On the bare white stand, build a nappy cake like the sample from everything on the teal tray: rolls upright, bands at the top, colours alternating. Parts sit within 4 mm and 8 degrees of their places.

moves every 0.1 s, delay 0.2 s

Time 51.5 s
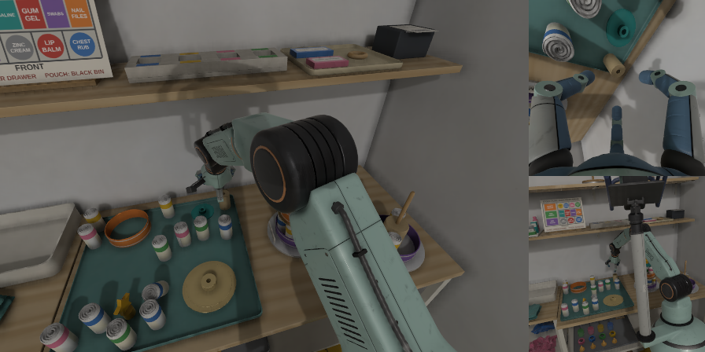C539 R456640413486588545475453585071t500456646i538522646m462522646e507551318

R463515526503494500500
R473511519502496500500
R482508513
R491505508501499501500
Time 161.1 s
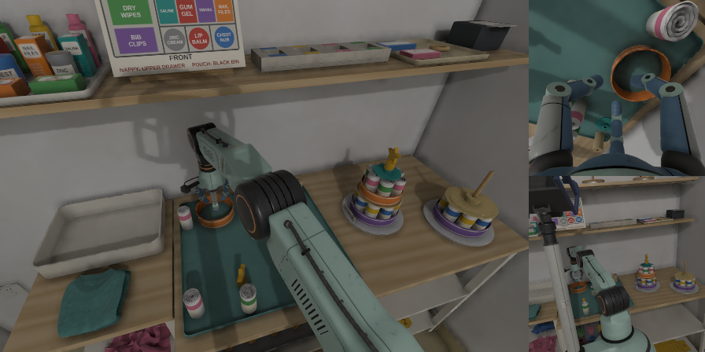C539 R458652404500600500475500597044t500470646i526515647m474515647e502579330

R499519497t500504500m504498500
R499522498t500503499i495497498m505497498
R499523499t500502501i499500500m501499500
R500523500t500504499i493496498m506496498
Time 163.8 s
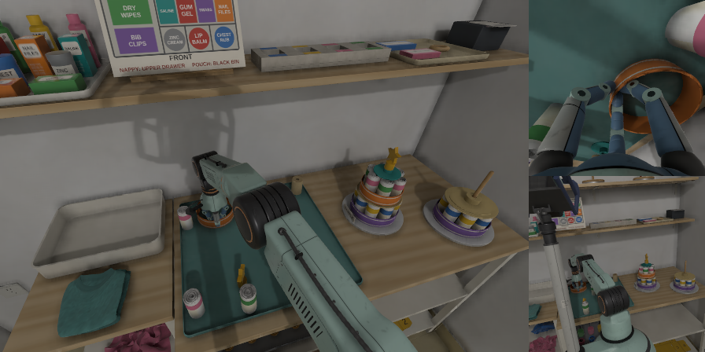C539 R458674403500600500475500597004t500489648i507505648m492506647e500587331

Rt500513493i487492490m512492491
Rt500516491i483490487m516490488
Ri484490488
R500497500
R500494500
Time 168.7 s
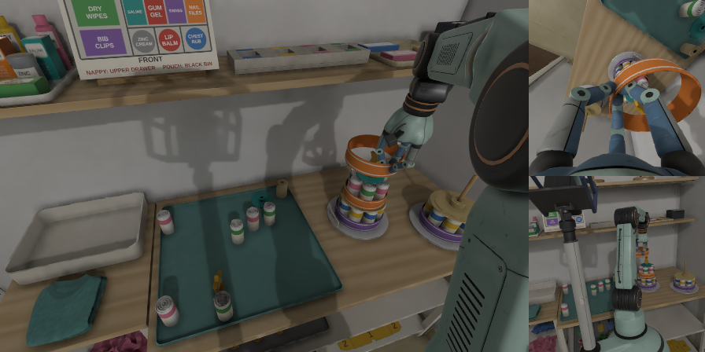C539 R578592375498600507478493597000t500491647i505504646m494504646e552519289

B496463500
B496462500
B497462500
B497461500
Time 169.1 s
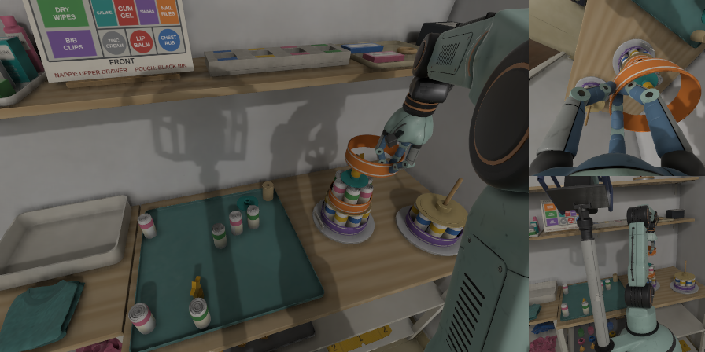C539 R578592375498600507478493597000t500491647i505504646m494504646e552519289

B497462500
B497462500
B497463500
B497465500
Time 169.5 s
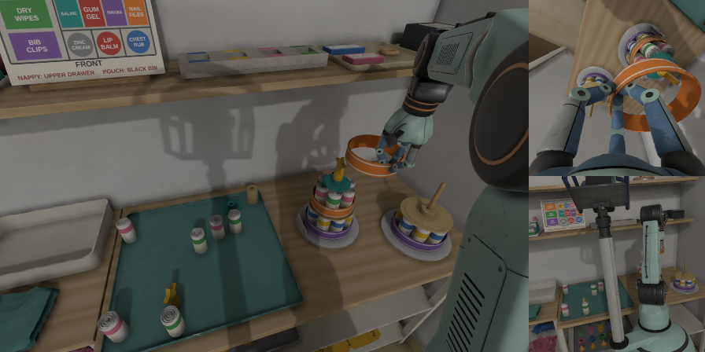C539 R578592375498600507478493597000t500491647i505504646m494504646e552519289

B497466500
B497468500
B497471500
B497473500
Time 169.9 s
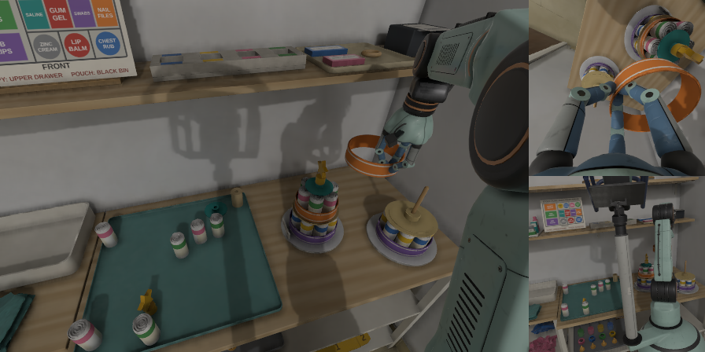C539 R578592375498600507478493597000t500491647i505504646m494504646e552519289

B498476500
B498480500
B499483501
B499486501
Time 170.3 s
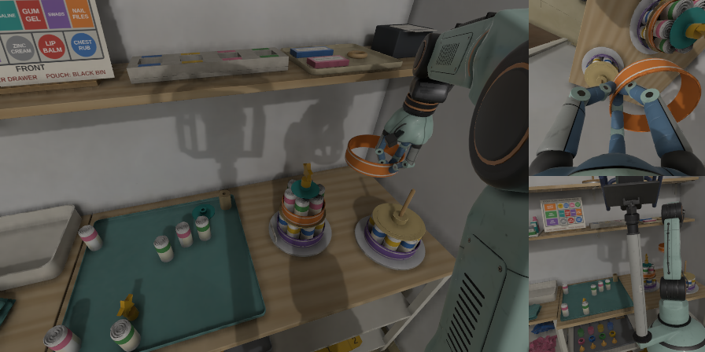C539 R578592375498600507478493597000t500491647i505504646m494504646e552519289

B499490500
B499494499
hold
hold
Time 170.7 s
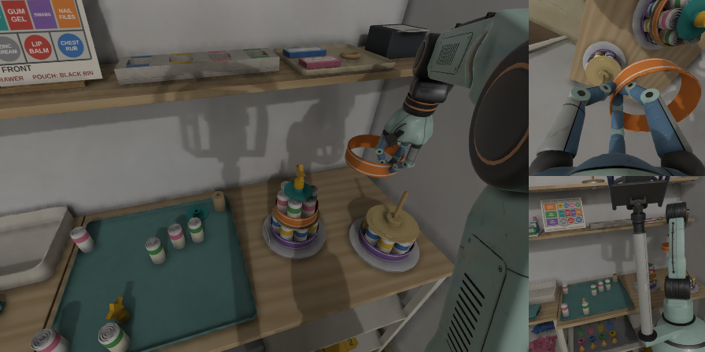C539 R578592375498600507478493597000t500491647i505504646m494504646e552519289

hold
hold
hold
R504504499
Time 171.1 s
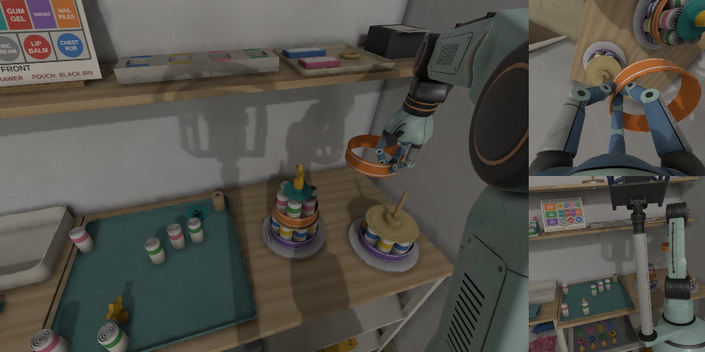C539 R578592375498600507478493597000t500491647i505504646m494504646e552519289

R509509498
R516516496
R523523494501500500500
R532532492
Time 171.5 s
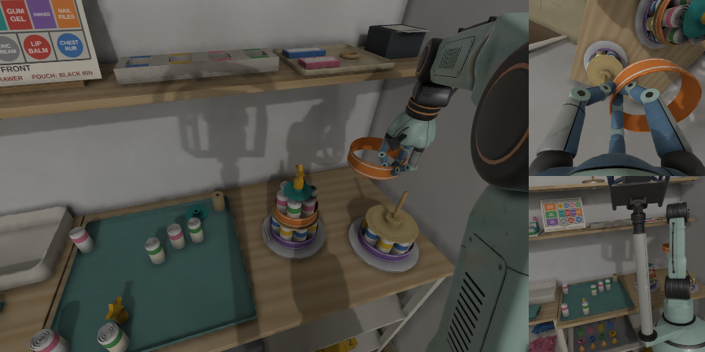C539 R582596374498600507478493597000t500491647i505504646m494504646e553520290

R538538491501501500500
R539542491
R536542492501500500500
R529542493
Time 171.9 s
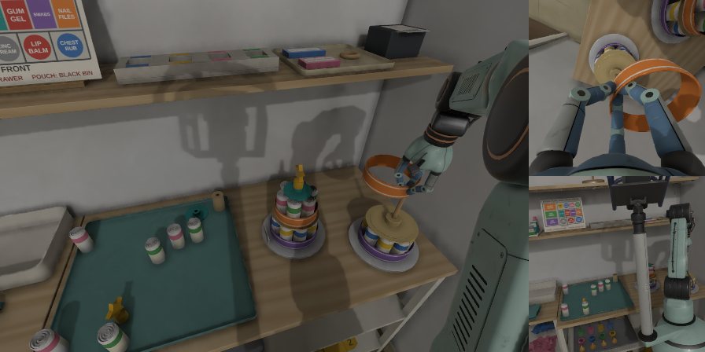C539 R597612371497600508479492597000t500491647i505504646m494504646e559522293

R521541495
R512539497
R506535498
R502529499
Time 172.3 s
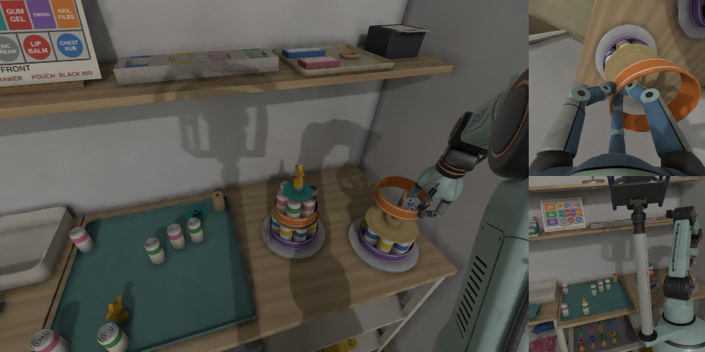C539 R606630368497600509478491597000t500491647i505504646m494504646e566526299

R500523500
R500516500
R500510500
R500504500
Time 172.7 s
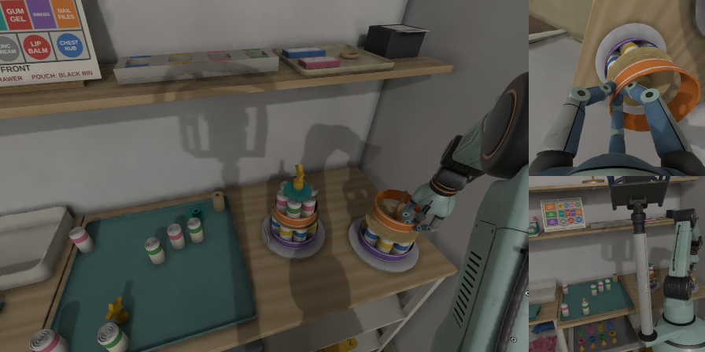C539 R607640368498600509478491597000t500491647i505504646m494504646e568529303

hold
hold
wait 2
R499499504495500499500
R498498508490500498500
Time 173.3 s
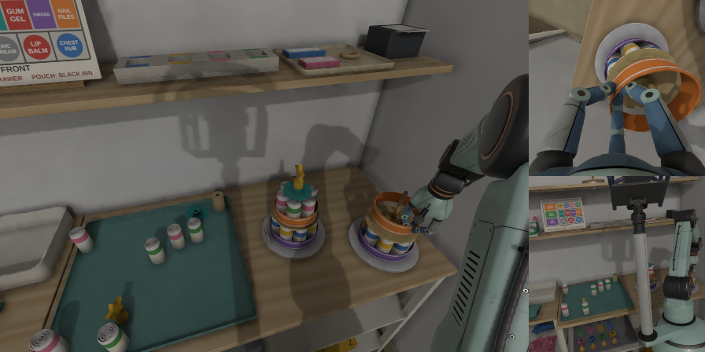C539 R607641368498600509478491597000t500491647i505504646m494504646e568530304

R498502508491500497500
R499505506494500498500
R499506503496500499500
R499505502497500499500
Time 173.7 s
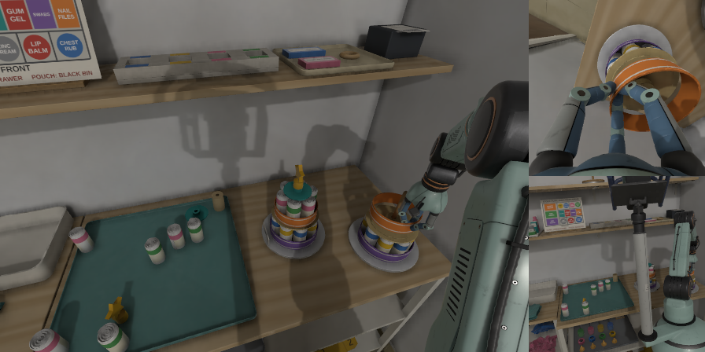C539 R607642370501600497478503598000t500491647i505504646m494504646e569534309

R500504501
R500503500
R501503497
R501502496
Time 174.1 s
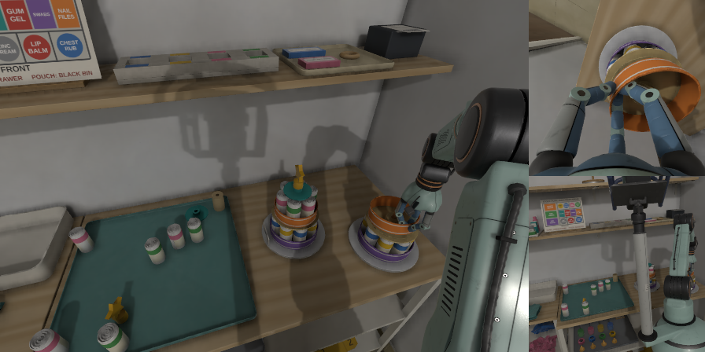C539 R606644371502600494478507597000t500491647i505504646m494504646e569535311

R501502495502500501500
R501503495503500501500
R501504496504500501500
R501505498505500501500
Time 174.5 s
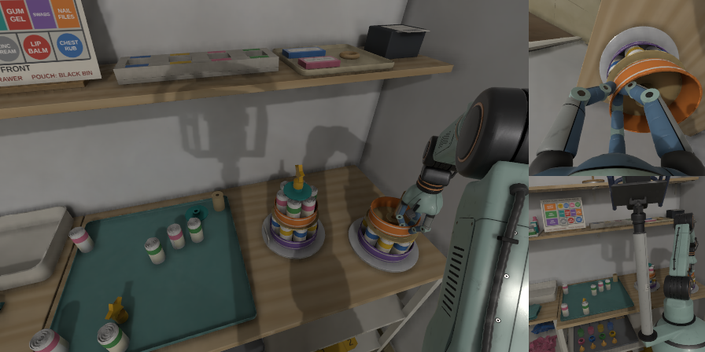C539 R607645369501600495478505598000t500491647i505504646m494504646e569534310

R501505498504501501500
R501504498503500501500
R500503499
R500501500501500500500
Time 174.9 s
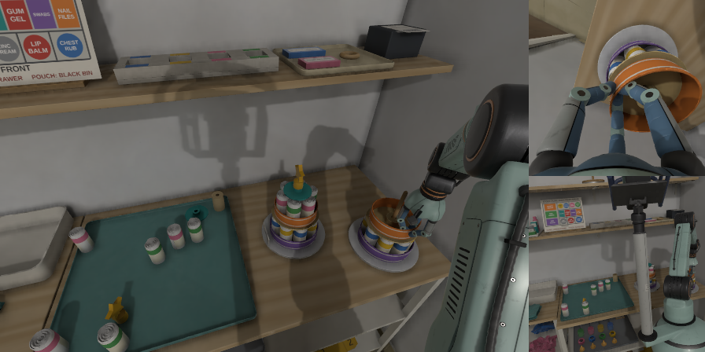C539 R607647368499600501479498598000t500491647i505504646m494504646e570533308

hold
hold
Rt500512493i487491490m512492491
Rt500501497i498498496m501498496
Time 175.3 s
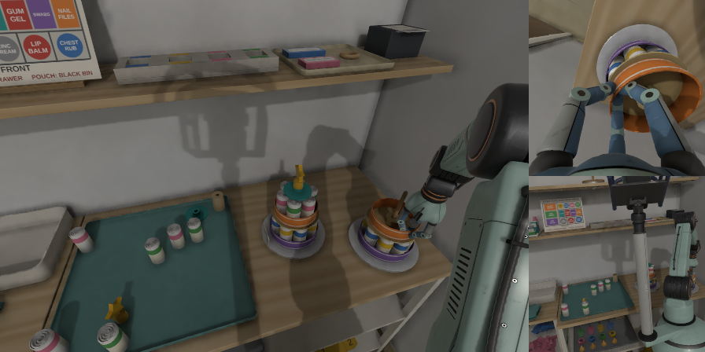C539 R607647368499600503479497598000t500491647i506504646m494505646e570533308

Rt500489500i511505500m489505500
Rt500486500i515507500m485507501
Rt500486501i514507502m486507502
Rt500494500
Ri503502501m497502501
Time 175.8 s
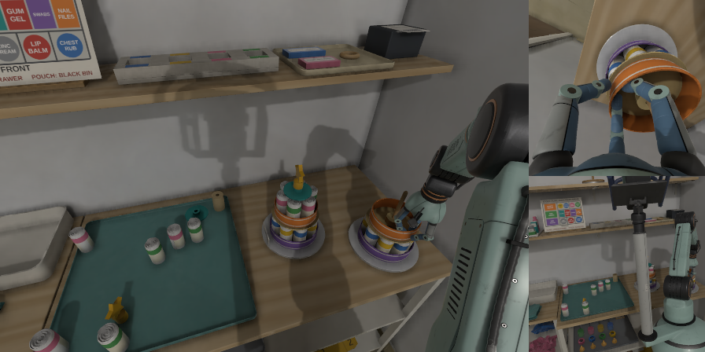C539 R607647368499600503479497598027t500477646i518510646m482510646e570533308

hold
R500498500
R499494500
R496489500
R491484500
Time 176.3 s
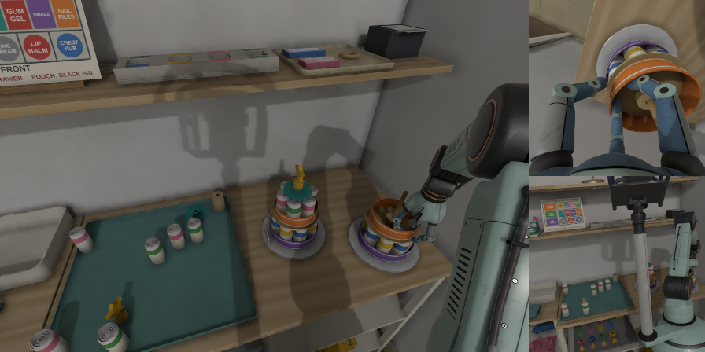C539 R607647368499600503479497598033t500476646i521512647m479512647e569533308

R482479500501500501500
R471475500502500501500
R459476500503499501500
R449478500503499501500
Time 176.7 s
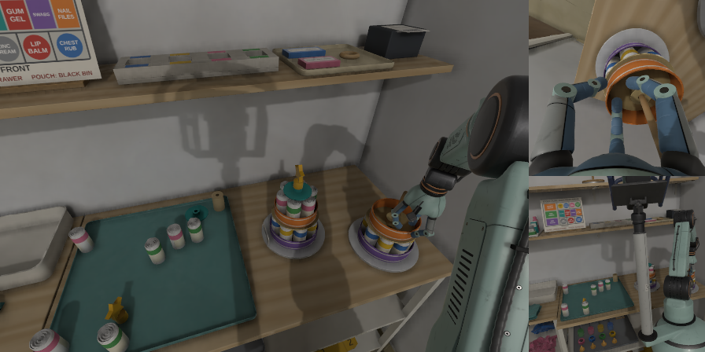C539 R601639368499600504479496598033t500476646i521512647m479512647e564528302

R443480500503500501500
R440481499503500501500
R438483500504499501500
R437485502505499502500
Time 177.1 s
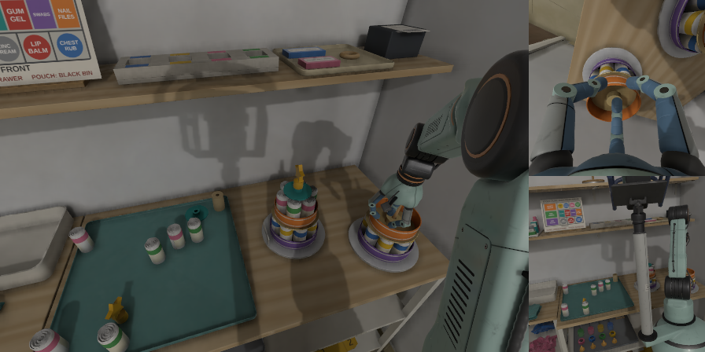C539 R579630368498600509478491597033t500476646i521512647m479512647e552521293

R438488503505499502500
R437492505505499502500
R438496507506499503500
R437500510507499503500
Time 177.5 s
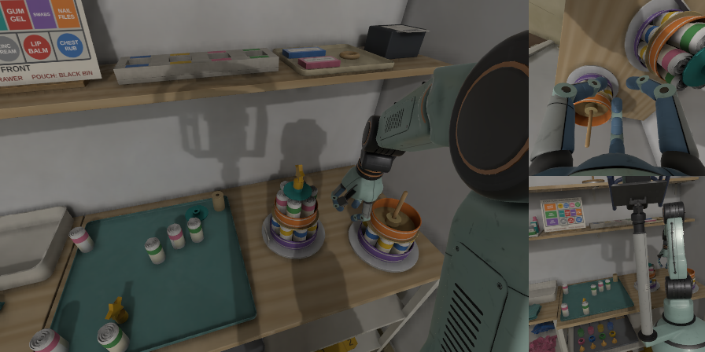C539 R552624370497599516477484596032t500476646i521512647m479512647e544518285

R436502511507499503500
R437504512507499503500
R437506515507499503500
R440509518507498503500
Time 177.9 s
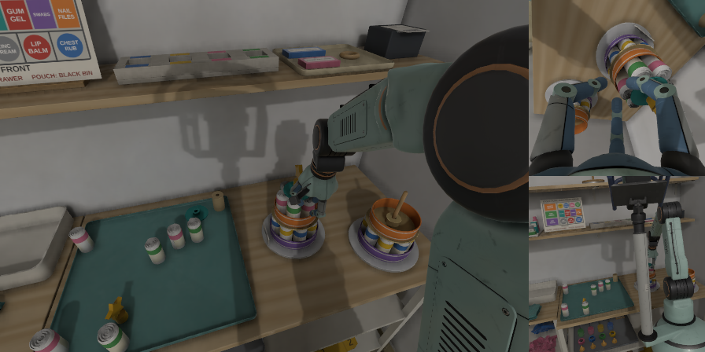C539 R525624374494597525477474594032t500476646i521512647m479512647e539518286

R443511524505499502500
R448514530504499502500
R451517536
R455520540
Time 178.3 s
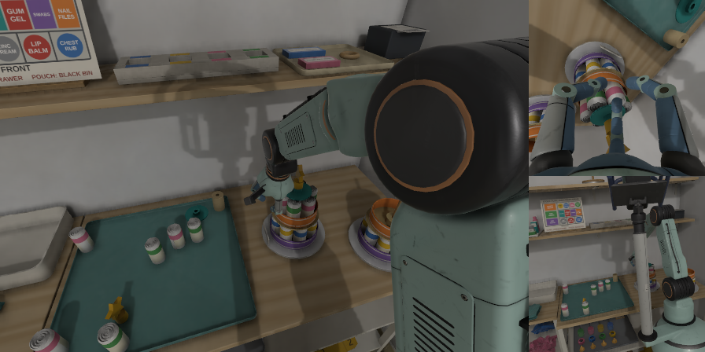C539 R499627383492594533476466591032t500476646i521512647m479512647e530524296

R457522544
R458522544
R458522545
R458522544
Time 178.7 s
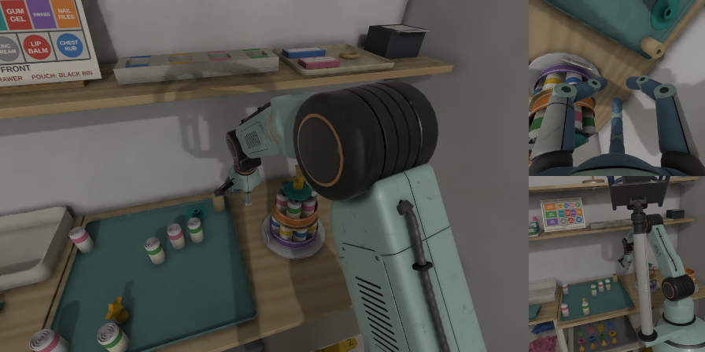C539 R480636401491594534476465591032t500476646i521512647m479512647e518539312

R462523541
R468523536
R474522529
R481519522
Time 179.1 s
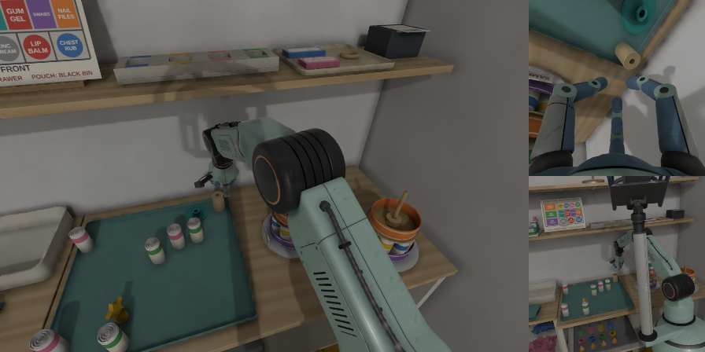C539 R462645418491594534476465591032t500476646i521512647m479512647e507564326

R489515514
R496510506501500500500
R499506502
hold
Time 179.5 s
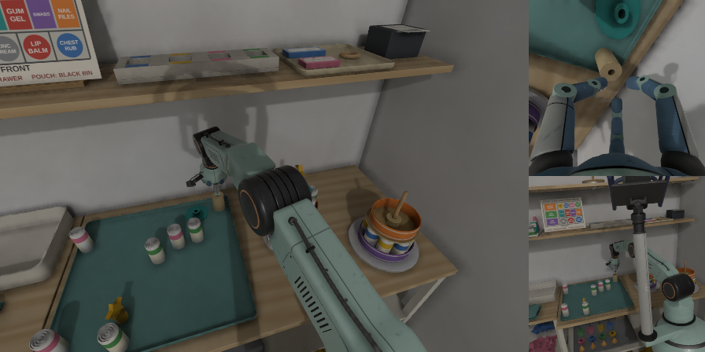C539 R455652426491594534476465590032t500476646i521512647m479512647e503579330

hold
hold
hold
hold
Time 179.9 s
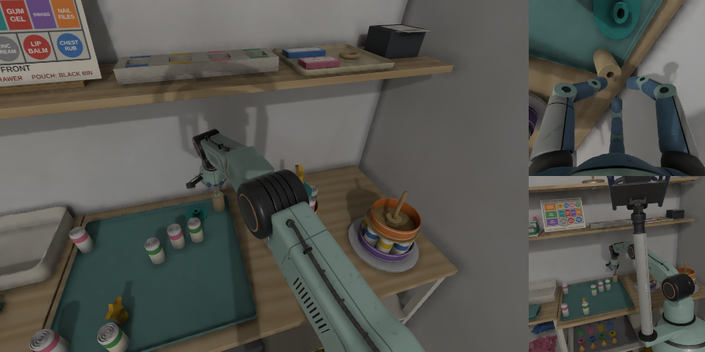C539 R455653427491593535476464590032t500476646i521512647m479512647e503579331

R501504501t500488501i511506500m490506500
R501509501t500487501m489506500
R501516501500501500500t500490500
R501521501
R501524501
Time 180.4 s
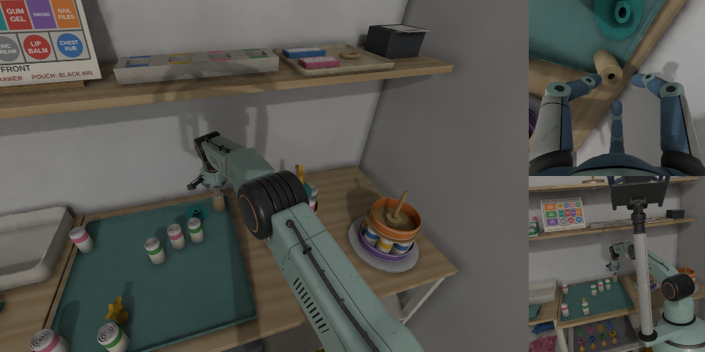C539 R455657427491593535476464590055t500464647i530517647m470518647e503581331

R500523501
R500518500
R500512500
R500505500
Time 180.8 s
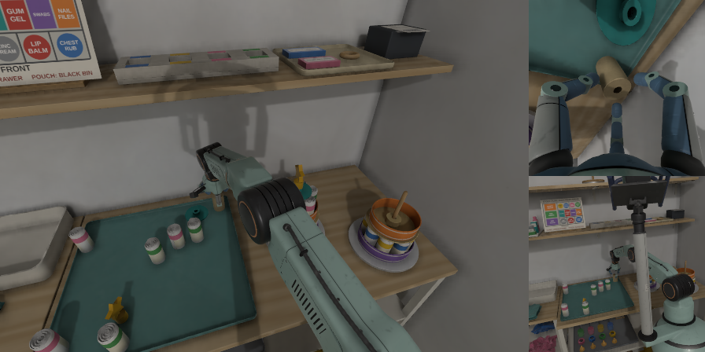C539 R456666427491593534476464590057t500463647i532518647m468518647e502586332

hold
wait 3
Rt500505500i495497500m505497500
hold
Rt500505500i495497500m505497500
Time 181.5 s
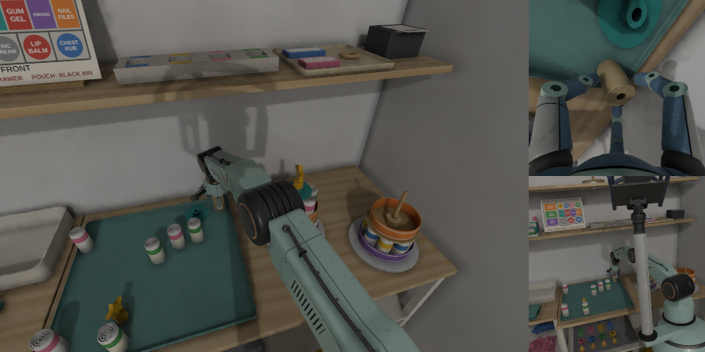C539 R456668427491593535476464590057t500463647i531518647m468518647e502586332

Rt500505500i495497500m505497500
Rt500505500i495497500m505497500
Rt500505500i499500499m501499499
Rt500504498i493496497m507496497
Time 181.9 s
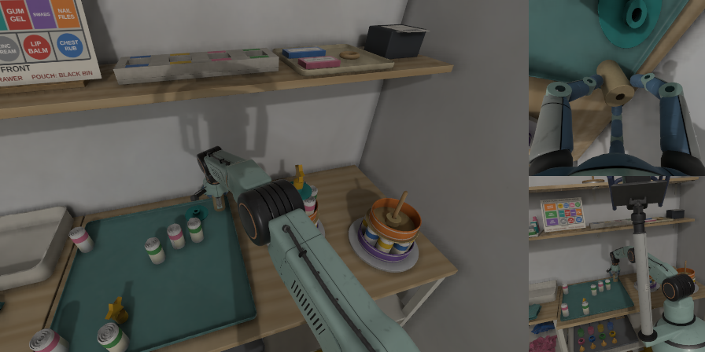C539 R456668427491593535476464590044t500470647i526515647m474515647e502586332

Rt500508496i487492494m514492494
Rt500512495i482489492m519489492
Rm517490493
R500498500i483492493
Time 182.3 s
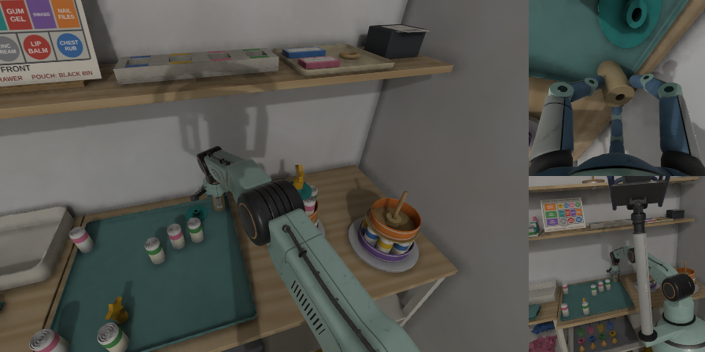C539 R456668427491593535476464590041t500471646i525514646m475514646e502586332

R500494500m516491493
R502487496
R505480491
R510472483
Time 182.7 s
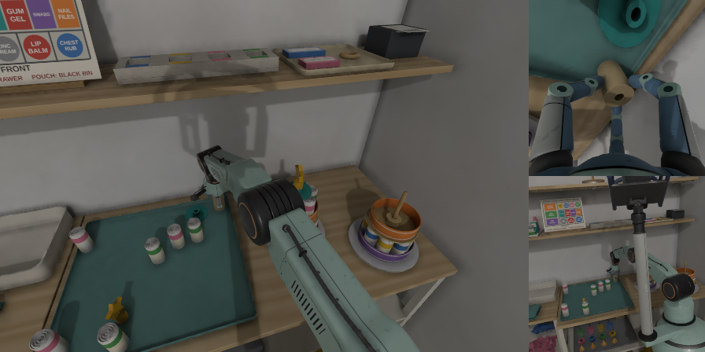C539 R456666427491593535476464590040t500471646i525513646m476514646e503583332

R515465476
R520460468
R524459461
R527458457
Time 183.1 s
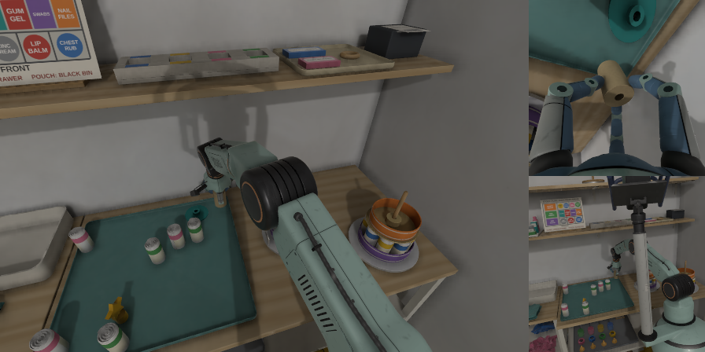C539 R461653419491593535477464590040t500471646i525513646m476514646e507560324

R528459456
R528458455
R527459456499501499500
R527458456
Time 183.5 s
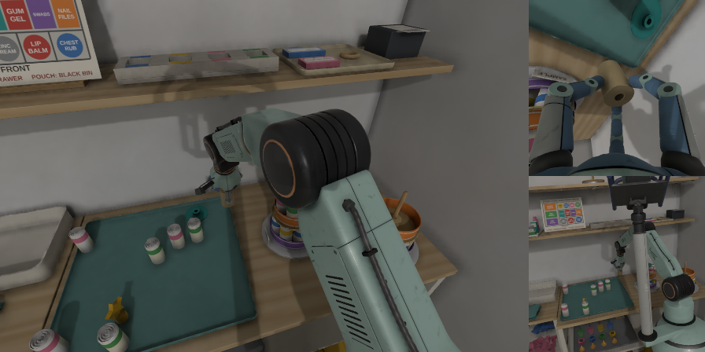C539 R472635400491593536477463590040t500471646i525513646m476514646e518536308

R527459456
R529459457
R530461459499501500500
R534466466
